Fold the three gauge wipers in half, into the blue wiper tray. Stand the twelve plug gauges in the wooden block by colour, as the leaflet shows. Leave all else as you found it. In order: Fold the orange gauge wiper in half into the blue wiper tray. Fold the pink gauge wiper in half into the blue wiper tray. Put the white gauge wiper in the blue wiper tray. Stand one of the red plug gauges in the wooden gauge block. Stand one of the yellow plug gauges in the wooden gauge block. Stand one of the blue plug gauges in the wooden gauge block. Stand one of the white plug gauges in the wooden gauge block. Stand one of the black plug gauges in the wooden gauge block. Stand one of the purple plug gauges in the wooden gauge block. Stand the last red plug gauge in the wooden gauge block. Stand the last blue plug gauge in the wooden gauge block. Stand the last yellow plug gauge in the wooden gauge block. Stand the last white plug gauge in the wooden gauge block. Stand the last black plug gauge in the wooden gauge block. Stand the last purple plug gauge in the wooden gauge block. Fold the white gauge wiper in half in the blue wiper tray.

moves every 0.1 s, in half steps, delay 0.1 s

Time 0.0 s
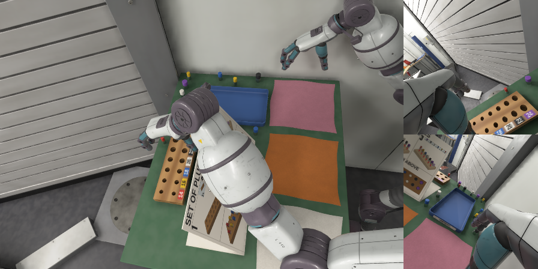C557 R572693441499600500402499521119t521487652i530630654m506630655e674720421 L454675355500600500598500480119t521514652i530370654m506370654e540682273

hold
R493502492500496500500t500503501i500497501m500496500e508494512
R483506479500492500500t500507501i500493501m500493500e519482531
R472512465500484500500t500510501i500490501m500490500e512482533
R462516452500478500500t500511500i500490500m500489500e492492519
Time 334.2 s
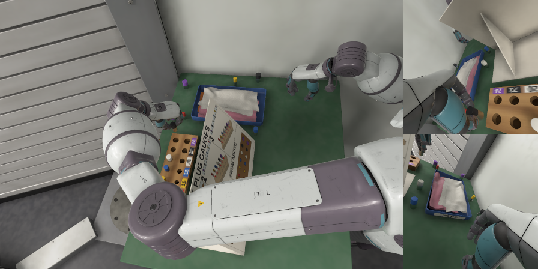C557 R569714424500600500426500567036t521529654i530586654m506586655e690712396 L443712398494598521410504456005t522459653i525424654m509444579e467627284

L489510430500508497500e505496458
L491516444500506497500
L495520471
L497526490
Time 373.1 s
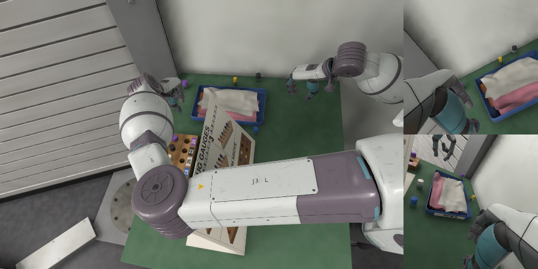C557 R569714424501600500426500567036t521529654i530586654m506586654e690712396 L450710425511599499485500401014t522467654i523418655m509446593e467628295

L558496569501474506500
L571498559502478507500
L581498546501482508500
L583498538500484510500e499480530
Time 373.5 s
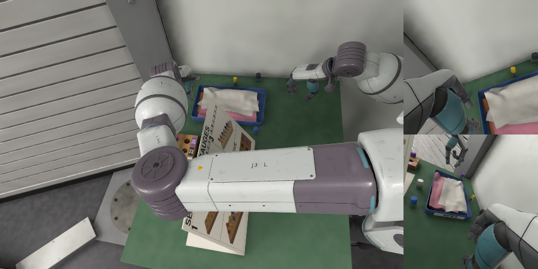C557 R569714424500600500426500567036t521529654i530586654m506586654e690712396 L462710439508600500503500400014t522467654i523418655m509446593e467624303

L580498528500490513500
L571498520500494513500
L556500514
L538500507501498506500
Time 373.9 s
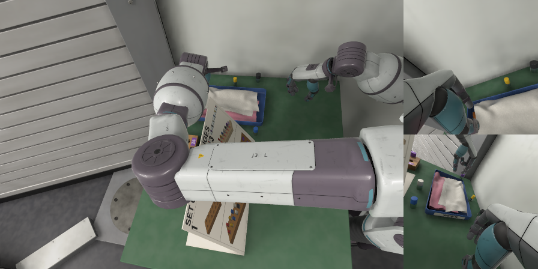C557 R569714424500600500426500567036t521529654i530586654m506586654e690712396 L478709445500600501510501400014t522467654i523418655m509446593e467622308

L519500502499500504500
hold
hold
hold
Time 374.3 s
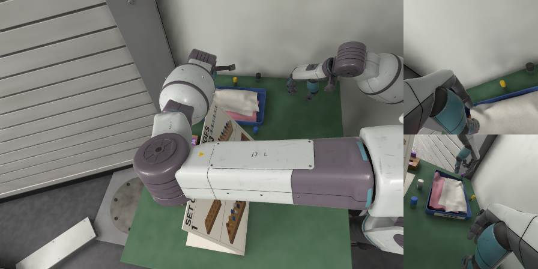C557 R569714424500600500426500567036t521529654i530586654m506586654e690712396 L481709445498600500510500401014t522467654i523418655m509446593e467623310

L512500494499500502500
L524500489499500504500
L536500480499502507500
L544500474501502508500e498500486
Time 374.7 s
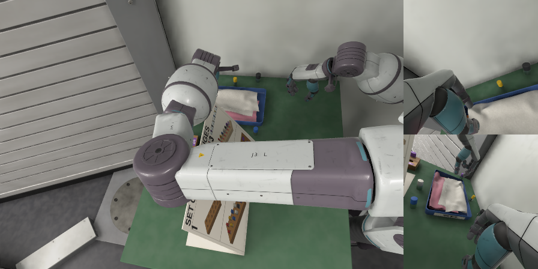C557 R569714424500600500426500567036t521529654i530586654m506586654e690712396 L484709444496600500510500401014t522467654i523418655m509446593e467623310

L552500470500504510500
L557500466498504509500
L557502464497504510500
L556502462498504509500
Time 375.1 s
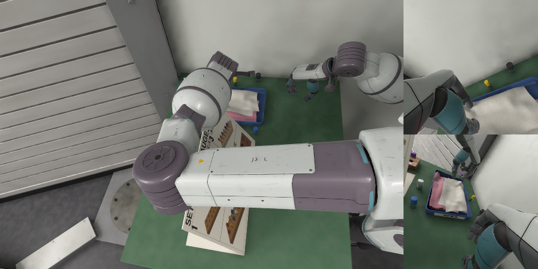C557 R569714424500600500426500567036t521529654i530586654m506586654e690712396 L495709437489599500508501400014t522467654i523418655m509446593e467624306

L552502460498504509500e500506487
L551504459499504507500e498504486
L549502457499504507500e501504483
L547504453499504504500e501508480
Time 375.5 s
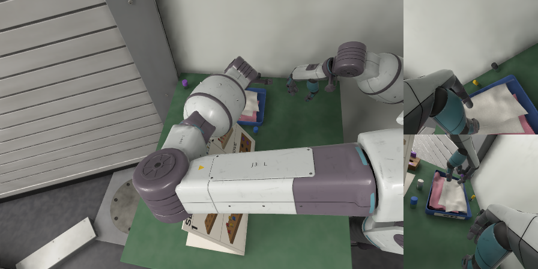C557 R569714424500600500426500567036t521529654i530586654m506586654e690712396 L506709429483599500505501400014t522467654i523418655m509446593e467626303

L543502450498504503500
L539510444497504500500
L534506445499504502500
L529506444499504502500
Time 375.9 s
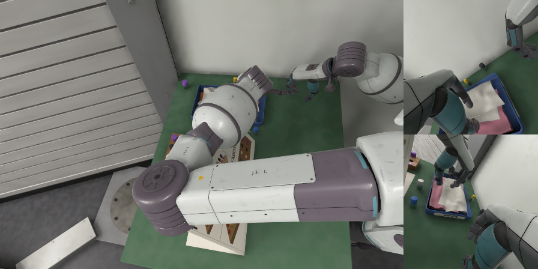C557 R569714424500600500426500567036t521529654i530586654m506586655e690712396 L514710419481598500502500400014t522467654i523418655m509446593e467628297

L529510441500506500500e501502460
L529512441500506500500e501500457
L526512442
L522516443499504502500
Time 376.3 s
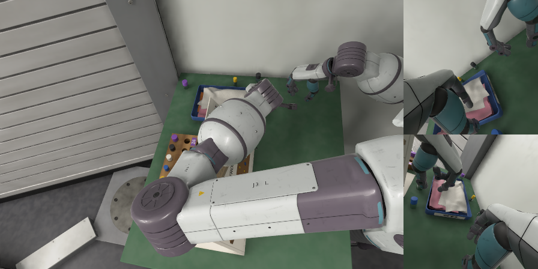C557 R569714424500600500426500567036t521529654i530586654m506586655e690712396 L521712405480598501498501400014t522467654i523418655m509446593e468629286

L517524452
L511530463498502499500
L506528479
L503524490
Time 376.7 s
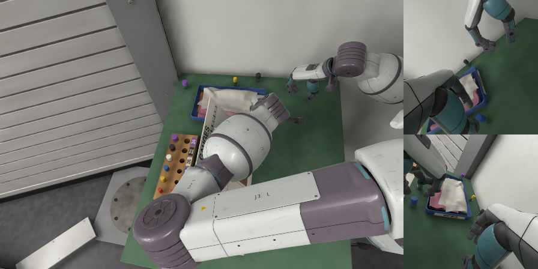C557 R569714424500600500426500567036t521529654i530586654m506586654e690712396 L524718397480598501497500400014t522467654i523418655m509446593e469632280

L500514497
hold
hold
hold
L500502500
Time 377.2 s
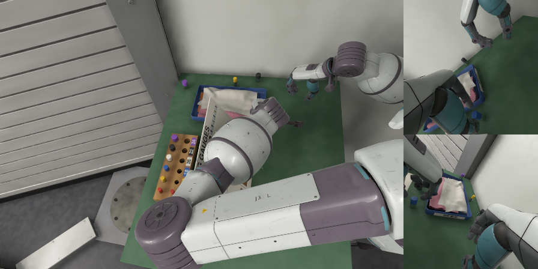C557 R569714424500600500426500567036t521529654i530586654m506586654e690712396 L524720397480598501497500400014t522467654i523418655m509446593e469633279

L496504502
L496508502502500501500
L496510502
L499512502
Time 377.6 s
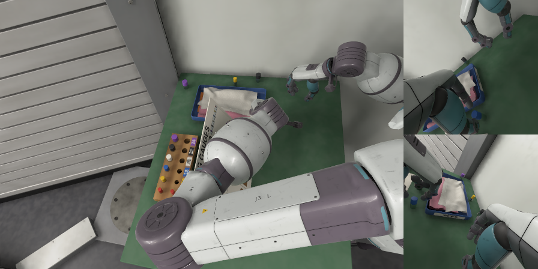C557 R569714424500600500426500567036t521529654i530586654m506586654e690712396 L523721397479598501497500400014t522467654i523418655m509446593e469633279

L499510502e499498507
L500512500e501498506
L500512500e500502503
L501512498e502508501
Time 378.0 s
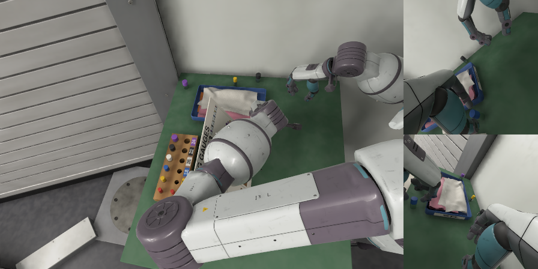C557 R569714424500600500426500567036t521529654i530586654m506586655e690712396 L523723397479598501497500400014t522467654i523418655m509446593e470633280

L501512498e502508501
L499506502e502504501
Le502502501
hold
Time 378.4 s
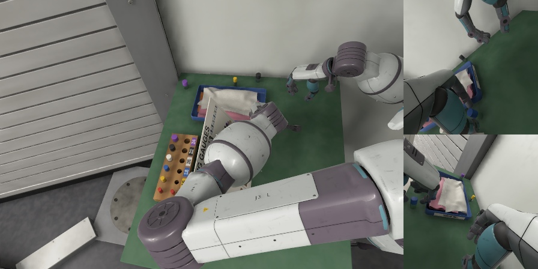C557 R569714424500600500426500567036t521529654i530586654m506586654e690712396 L523725397479598501497501400014t522467654i523418655m509446593e470634280

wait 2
Lt500495500i500504500
Lt500494500i501506500
Lt500494500i501506500
Lt500494500i501506500
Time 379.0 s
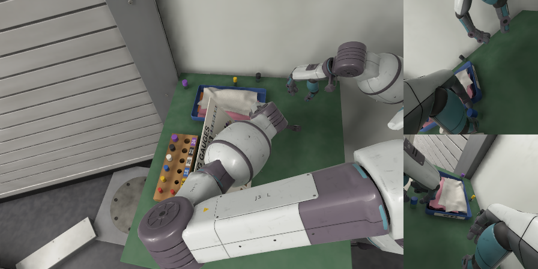C557 R569714424500600500426500567036t521529654i530586654m506586654e690712396 L523725397479598501497500400009t522463654i523421655m509446593e470635280

Lt499495500i500506500
Lt500499499i500502499
Lt501491497i501510497m500500498
Lt502482493i503517493m500501496
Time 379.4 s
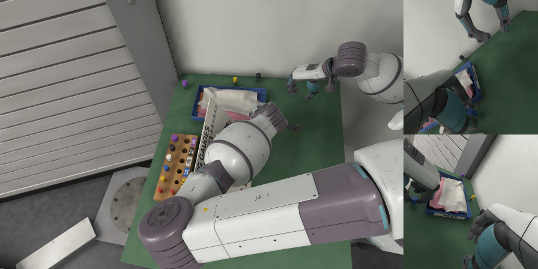C557 R569714424500600500426500567036t521529654i530586654m506586654e690712396 L523725397479598501497501400004t521460654i524425656m509446593e470635280

Lt503476491i504523491
Lt503477492m500500496
Lm500500496
Lm500500496
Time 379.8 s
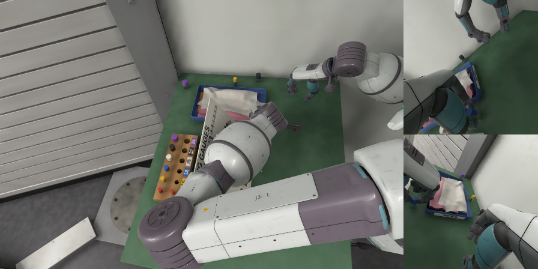C557 R569714424500600500426500567036t521529654i530586654m506586655e690712396 L523725397479598501497500400001t521458653i524427655m509446589e470635280

Lm500500496
hold
Lm500500496
hold
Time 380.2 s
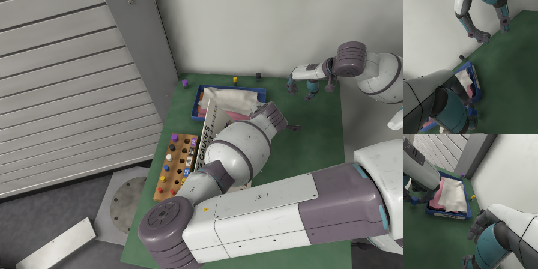C557 R569714424500600500426500567036t521529654i530586654m506586654e690712396 L523725397479598501497500400001t521458653i524427655m509446584e470635280

Lm500500497
Lm500499498
hold
L500492500m500498498
L500476500
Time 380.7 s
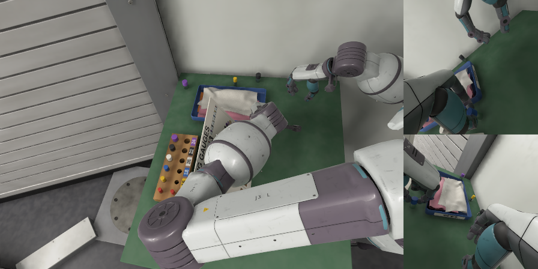C557 R569714424500600500426500567036t521529654i530586654m506586654e690712396 L523725397479598501497500400002t521458653i524427655m509445580e470635280

L500454503
L499436507
L493436525
L484448552498498499500e488470544
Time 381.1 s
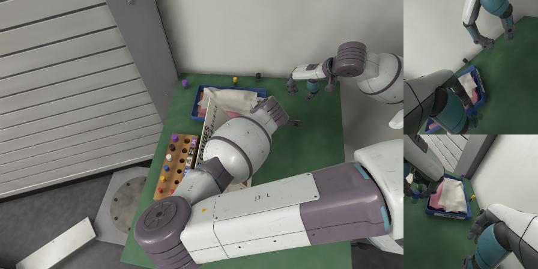C557 R569714424500600500426500567036t521529654i530586654m506586654e690712396 L523717398479598502497501400002t521458653i524427655m509444578e469631280

L474466571498496499500e490476564
L465480582498494499500e495486567
L460488583498492499500e499492563
L456492580498492499500e501494560
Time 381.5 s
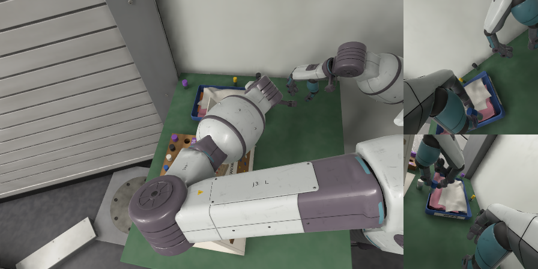C557 R569714424500600500426500567036t521529654i530586654m506586654e690712396 L517709413480598500500500400002t521458653i524427655m509444578e467626294

L452494577501494498500e500494551
L445498572501494496500e500494541
L439500567502494491500e501492534
L432496563503494490500e500488528
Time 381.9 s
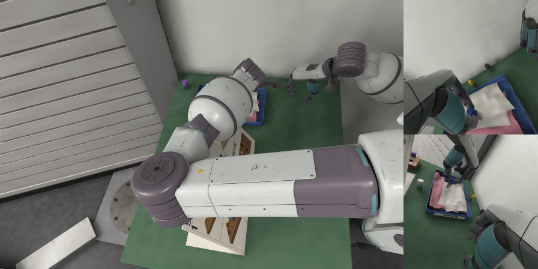C557 R569714424501600500426500567036t521529654i530586654m506586654e690712396 L508708426482598498504499400002t521458653i524427655m509444578e467625302

L428498558503494487500e501490524
L425500555503494487500e501494524
L419496550503494487500e501490521
L418500542503496487500e501492518
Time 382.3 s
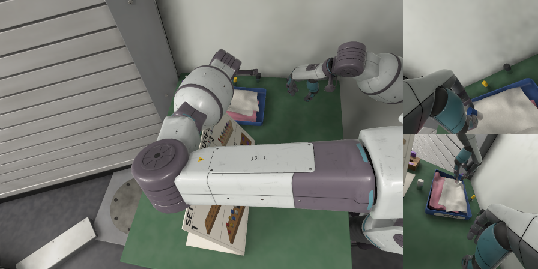C557 R569714424500600500426500567036t521529654i530586654m506586655e690712396 L494707439491600498508499400002t521458653i524427655m509444578e467623307

L413500525503498487500e499492507
L411498506503504490500e498490493
L410500485502508491500
L412500469502512491500
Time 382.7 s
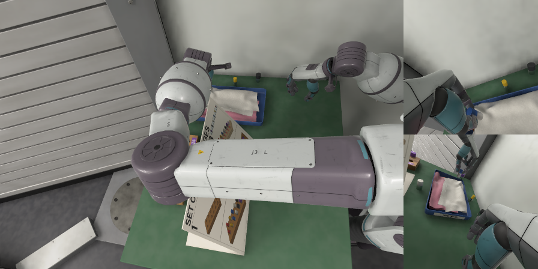C557 R569714424500600500426500567036t521529654i530586654m506586654e690712396 L477708445500600499509499400002t521458653i524427655m509444578e467621310

L420502456501514493500
L425502450501518496500
L431500442501520496500
L438502433501522496500e499512456
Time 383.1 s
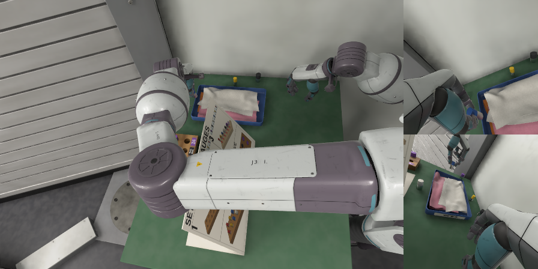C557 R569714424500600500426500567036t521529654i530586654m506586654e690712396 L458708435505600499496500400002t521458653i524427655m509444578e467623300

L453502427500526497500e499508453
L471500424500530500500e500506452
L485500426502532504500e501508450
L494500434503532505500e503504451
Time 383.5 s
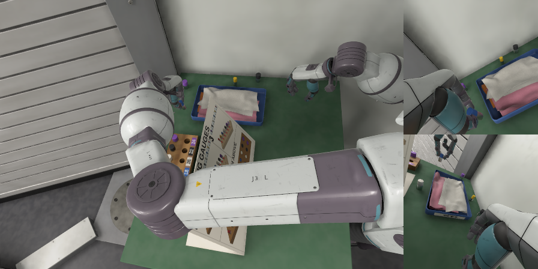C557 R569714424500600500426500567036t521529654i530586654m506586654e690712396 L450708422506600499480500402002t521458653i524427655m509444578e466624293

L502502440504532508500
L504504444504532508500
L504500444507530508500
L505500445507530508500
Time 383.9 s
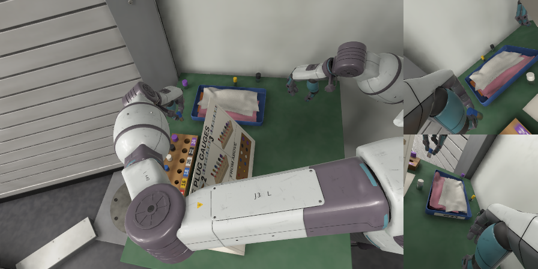C557 R569714424500600500426500567036t521529654i530586654m506586654e690711396 L449708408499600502456502410002t521458653i524427655m509444578e467625280

L505502445507530508500
L504500447509532507500
L504502444511532506500
L505502443511530506500e506496457
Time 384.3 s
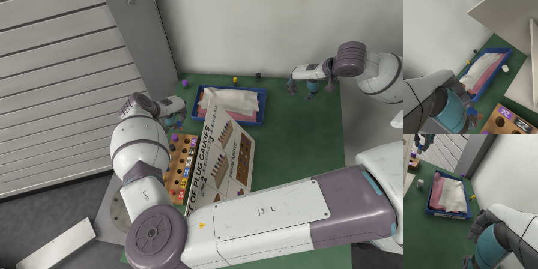C557 R569714424500600500426500567036t521529654i530586654m506586654e690711396 L450708398495599508440504420002t521458653i524427655m509444578e469626273

L505502440509530505500
L501500437509530505500
L500502429509528505500
L498506419506524502500
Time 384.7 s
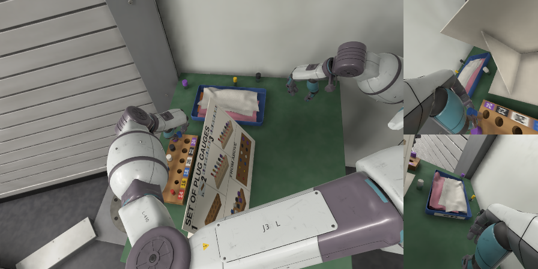C557 R569714424500600500426500567036t521529654i530586654m506586654e690712396 L450708384493598519422506438002t521458653i524427655m509444578e471625260

L491508411503518500500
L490512410500512500500
L489520417498508499500e512484456
L490524433498506499500
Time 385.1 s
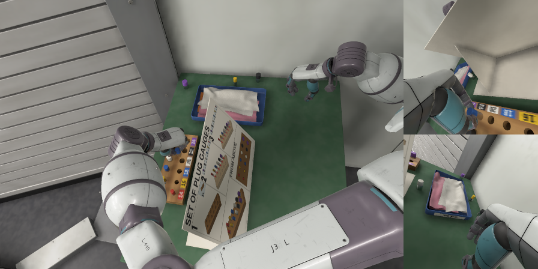C557 R569714424500600500426500567036t521529654i530586654m506586654e690712396 L449710368494597522415506447002t521458653i524427655m509444578e474623251

L491528454498504499500
L496530479
L499524494
L500514500
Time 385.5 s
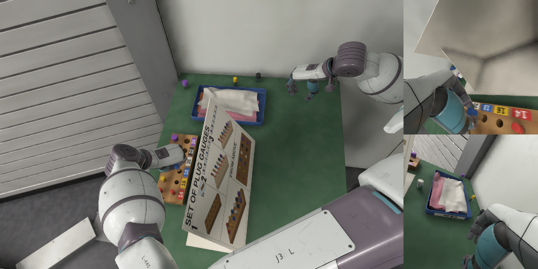C557 R569714424500600500426500567036t521529654i530586654m506586654e690712396 L448717358495597522414507450002t521458653i524427655m509444578e475623247

L500502500
hold
hold
hold
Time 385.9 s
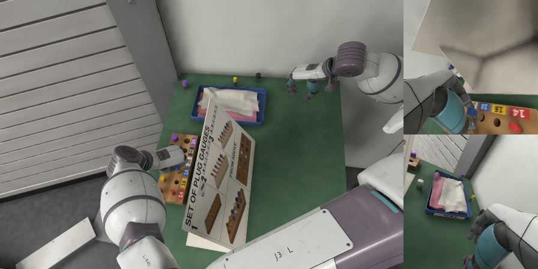C557 R569714424500600500426500567036t521529654i530586654m506586654e690712396 L448717358495598521414507450002t521458653i524427655m509444578e475623247

hold
L497500500
L497502500
L499504502
L500504500
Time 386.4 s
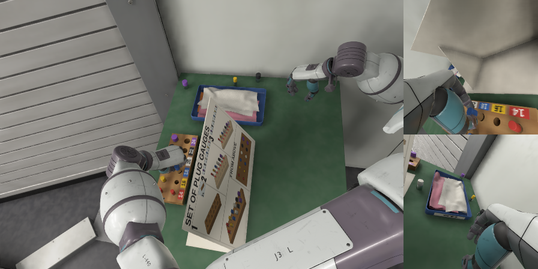C557 R569714424500600500426500567036t521529654i530586654m506586654e690712396 L447718358495598521414507450002t521458653i524427655m509444578e475623248

L500504500
hold
L500502500
L500502500
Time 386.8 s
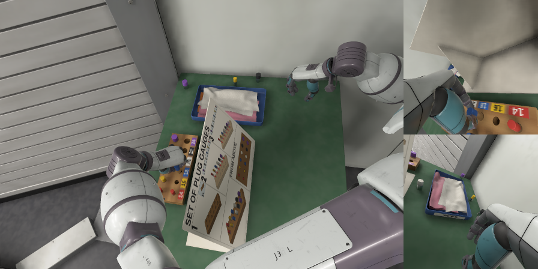C557 R569714424500600500426500567036t521529654i530586654m506586654e690712396 L447719358495598521414507450002t521458653i524427655m509444578e475624248

hold
L500502500
L500504500
hold
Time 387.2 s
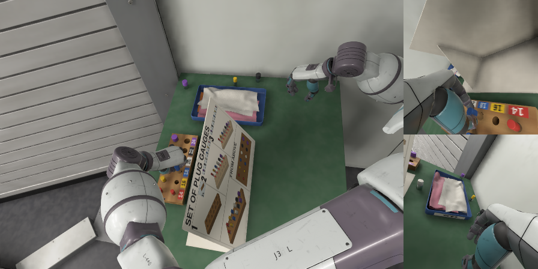C557 R569714424500600500426500567036t521529654i530586654m506586654e690712396 L447719358495598521414507450002t521458653i524427655m509444578e475624248

L500504500t504478493
L500508500
L500500500
hold
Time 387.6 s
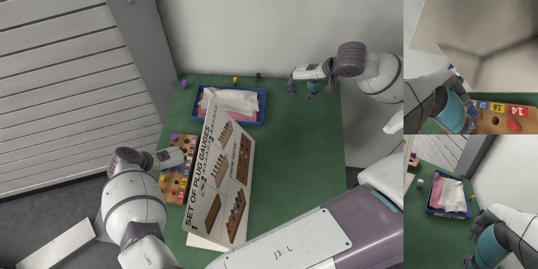C557 R569714424500600500426500567036t521529654i530586654m506586654e690712396 L447720358495598521414507450002t522458653i524427655m509444578e475624248

hold
hold
hold
hold
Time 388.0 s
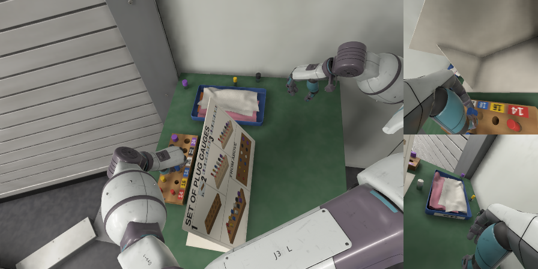C557 R569714424500600500426500567036t521529654i530586654m506586654e690712396 L447719358495598521414507450002t522458653i524427655m509444578e475624248

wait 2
L501502498
hold
L501504498
L500504500
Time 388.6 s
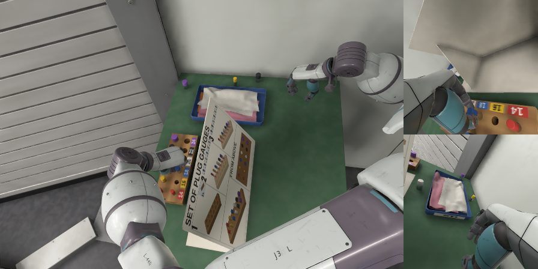C557 R569714424500600500426500567036t521529654i530586654m506586654e690712396 L447720358495598521414507450002t522458653i524427655m509444578e475624248

L500506500
L500508500
L500510500
L500510500
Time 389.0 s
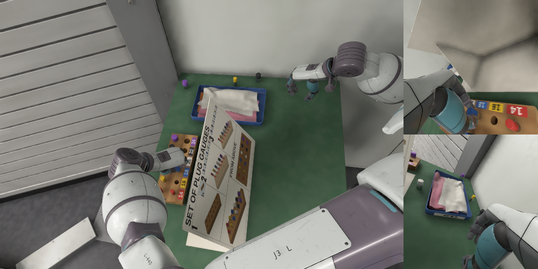C557 R569714424500600500426500567036t521529654i530586654m506586654e690712396 L448721358495598521414507450002t522458653i524427655m509444578e475625248

L498508499
L498506499
hold
L500504500
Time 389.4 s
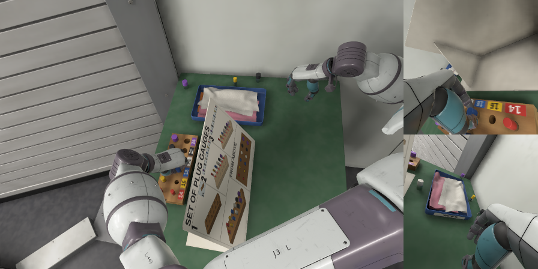C557 R569714424500600500426500567036t521529654i530586654m506586654e690712396 L447723358495598521414507450002t522458653i524427655m509444578e475626249

hold
L501504498
hold
L498502499
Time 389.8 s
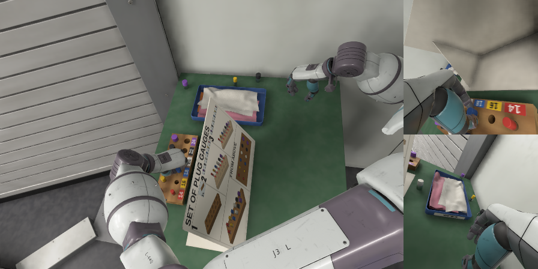C557 R569714424500600500426500567036t521529654i530586654m506586654e690712396 L448723358495598521414507450002t522458653i524427655m509444578e475626249

L498502499
hold
hold
Lt504479493i504521492
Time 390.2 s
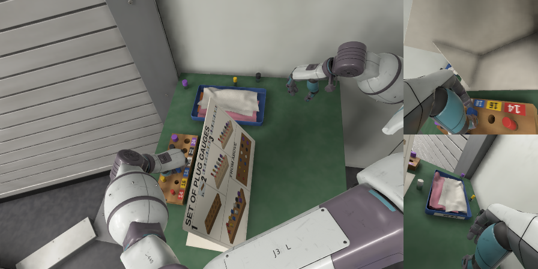C557 R569714424500600500426500567036t521529654i530586654m506586654e690712396 L447723358495598521414507450002t522458653i524427655m509444578e475626249

Lt502490497i502511497
Lt500501500i499500500
Li499500500
Lt500501500i500500499
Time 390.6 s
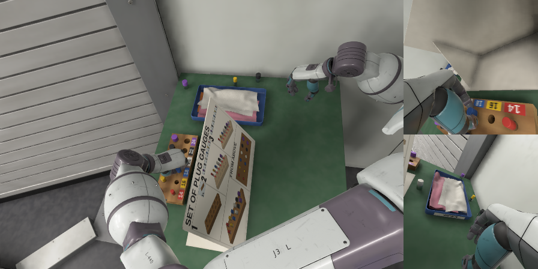C557 R569714424500600500426500567036t521529654i530586654m506586654e690712396 L447723358495598521414507450005t521460653i524425655m509444578e475626249

L500502500i500500499
Lt500501500i500499500
Lt500506500i499495500m500500502
Lt500507500i499494500m500501506
